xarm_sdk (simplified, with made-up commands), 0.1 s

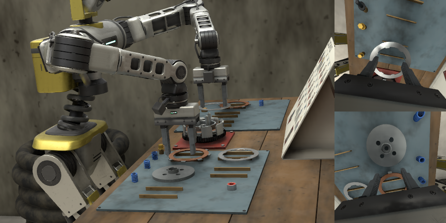R 378 -240 47, 0 0 -100, -100 -1 0, 57. L 383 159 79, 0 0 -100, 100 0 0, 64. Base. Camera 801 -1585 471, -31 93 -22, 95 29 -10
right.set_servo_cartesian([377.6, -239.7, 46.9, -180.0, 0.0, -89.6])
right.set_gripper_position(444)
left.set_servo_cartesian([382.6, 159.0, 78.7, 179.9, 0.1, 90.1])
left.set_gripper_position(496)
base.move(0.0, 0.0, 0.0)

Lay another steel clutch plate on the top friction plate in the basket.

right.set_servo_cartesian([377.5, -240.0, 46.9, -179.9, 0.1, -89.6])
left.set_servo_cartesian([382.7, 123.7, 96.7, 180.0, 0.0, 90.1])
left.set_gripper_position(543)
